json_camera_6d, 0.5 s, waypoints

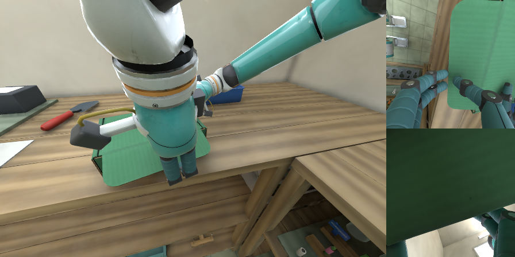R -80 -51 368, -86 48 -19, 36 29 -89, 72, tips 0 -45 145, 12 46 147, -12 43 147. L -33 54 232, -4 61 79, -40 -73 55, 8, tips 0 12 145, 12 -13 147, -12 -12 147. Base. Head -21 34. Camera 251, 0 -83 -56
{"right": {"position": [-0.080, -0.051, 0.368], "rotation": [0.375, 0.828, 0.417, 0.357, 0.286, -0.889], "gripper": 0.072, "thumb": [0.000, -0.045, 0.145], "index": [0.012, 0.046, 0.147], "middle": [-0.012, 0.043, 0.147]}, "left": {"position": [-0.033, 0.054, 0.232], "rotation": [-0.915, 0.293, -0.277, -0.401, -0.732, 0.551], "gripper": 0.008, "thumb": [0.000, 0.012, 0.145], "index": [0.012, -0.013, 0.147], "middle": [-0.012, -0.012, 0.147]}, "base": [0.000, 0.000, 0.000], "head": [-0.370, 0.597]}

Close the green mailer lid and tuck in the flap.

{"right": {"position": [-0.080, -0.051, 0.368], "rotation": [0.381, 0.838, 0.390, 0.354, 0.258, -0.899], "gripper": 0.083, "thumb": [0.000, -0.050, 0.146], "index": [0.012, 0.051, 0.147], "middle": [-0.012, 0.048, 0.147]}, "left": {"position": [-0.037, 0.069, 0.253], "rotation": [-0.927, 0.346, -0.143, -0.374, -0.842, 0.389], "gripper": 0.010, "thumb": [0.000, 0.014, 0.146], "index": [0.012, -0.012, 0.147], "middle": [-0.012, -0.012, 0.147]}, "base": [0.000, 0.000, 0.000], "head": [-0.370, 0.597]}
